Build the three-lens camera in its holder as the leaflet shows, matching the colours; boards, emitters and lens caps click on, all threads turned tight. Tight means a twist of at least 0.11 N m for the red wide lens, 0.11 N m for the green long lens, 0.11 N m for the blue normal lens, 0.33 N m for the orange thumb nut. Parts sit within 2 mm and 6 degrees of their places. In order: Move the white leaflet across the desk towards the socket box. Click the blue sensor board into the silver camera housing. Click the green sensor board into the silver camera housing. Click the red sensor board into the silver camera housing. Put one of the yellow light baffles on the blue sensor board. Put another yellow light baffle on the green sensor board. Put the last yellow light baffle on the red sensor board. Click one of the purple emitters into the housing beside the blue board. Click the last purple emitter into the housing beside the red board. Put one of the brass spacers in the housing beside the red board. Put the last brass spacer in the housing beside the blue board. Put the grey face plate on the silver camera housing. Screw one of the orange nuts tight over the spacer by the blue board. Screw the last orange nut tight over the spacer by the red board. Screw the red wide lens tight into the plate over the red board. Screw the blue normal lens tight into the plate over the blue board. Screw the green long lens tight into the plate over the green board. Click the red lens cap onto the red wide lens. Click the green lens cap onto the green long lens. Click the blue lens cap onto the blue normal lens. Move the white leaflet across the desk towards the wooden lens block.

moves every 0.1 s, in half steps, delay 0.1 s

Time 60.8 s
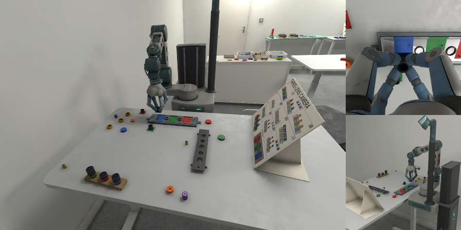C532 R469625467500600500553500415019t500480655i519500655m500518655r481500655e476528532

R500510500i474497484m498478487r527497483
R500504500i474497484m498478487r527497483
Ri474497484m498478487r527497483
Ri474497484m498478487r527497483
Ri474497484m498478487r527497483
Ri474497484m498478487r527497483
Ri474497484m498478487r527497483
R500506500i474497484m498478487r527497483
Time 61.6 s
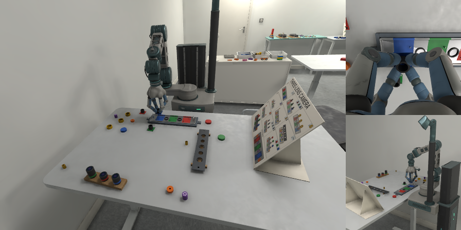C532 R469627467500600500553500415019t500480655i519500655m500518655r481500655e476528530

R502518501500498500500i474497484m498478487r527497483
R503528499i474497484m498478487r527497483
R503532499500498500500i474497484m498478487r527497483
R502530501i474497484m498478487r527497483
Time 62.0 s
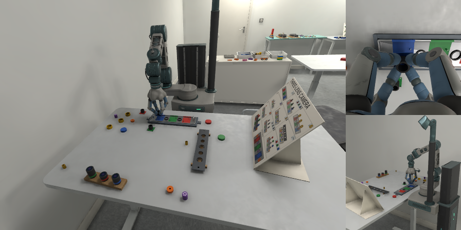C532 R470632467500600500554500416019t500480655i519500655m500518655r481500655e476528528

R502524501i474497484m498478487r527497483
R500516500i474497484m498478487r526497483
R500510500i474497484m498478487r526497483
R500506500i474497484m498478487r527497483
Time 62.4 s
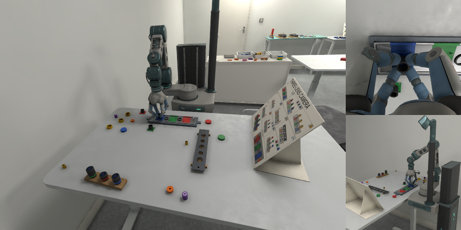C532 R470636467500600500554500416019t500480655i519500655m500518655r481500655e476528525

R500504500i474497484m498478487r527497483
Ri474497484m498478487r526497483
Ri474497484m498478487r526497483
Ri474497484m498478487r526497483
R500502500i474497484m498478487r527497483
R500508500i474497484m498478487r527497483
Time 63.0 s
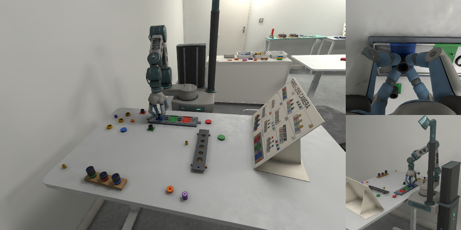C532 R470637467500600500554500416019t500480655i519500655m500518655r481500655e475528524

R500514500i474497484m498478487r526497483
R500516500i474497484m498478487r526497483
R500520500i474497484m498478487r526497483
R500524500i475500485m500476485r525500485
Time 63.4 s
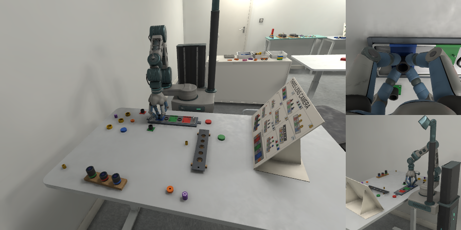C532 R470638467500600500554500416019t500480654i519500655m500518655r481500654e475528523

R500526500
R500526500
R500520500
R500508500
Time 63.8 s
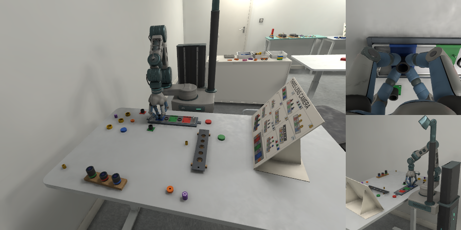C532 R470639467500600499554499416018t500480654i518500654m500518654r481500654e475528523

R500500500
R500494500
R500494500
R500494500
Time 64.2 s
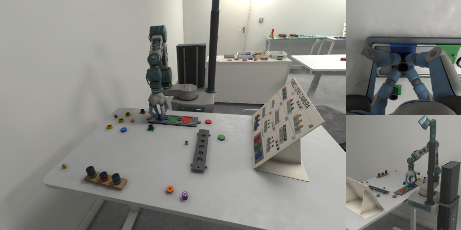C532 R470638467500600500554500416019t500480654i519500655m500518655r481500655e475528524

hold
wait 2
R500500500t500508496i485500493m500486493r514500493
R500502500t500501499i499500499m500499499r501500499
Rt500498500i502500500m500502500r498500500
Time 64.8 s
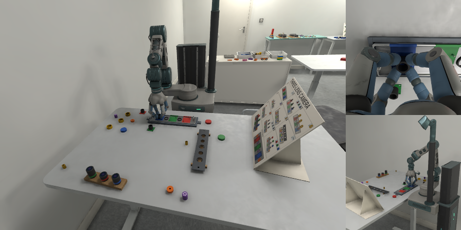C532 R470638467500600500554500416020t500480655i519500655m500519655r480500655e475528524

R500496500t500496500i504500500m500504500r496500500
R500482500t500494501i507500501m500507501r494500501
R499468497t500492501i509500501m500509501r492500501
R495458485t500494502i507500502m500507502r493500502
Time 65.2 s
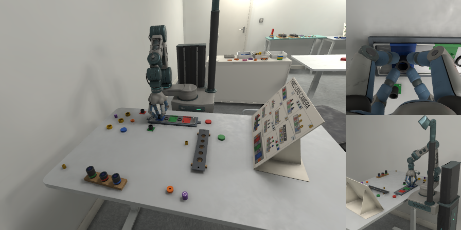C532 R470636467500600500554500416028t500476655i523500655m500523655r476500655e476528525

R489454465500502500500m500505501
R478460443502504501500t500498501i502500501m500503501r497500501
R469472429502506501500t500499501
R465494429500506500500i501500500
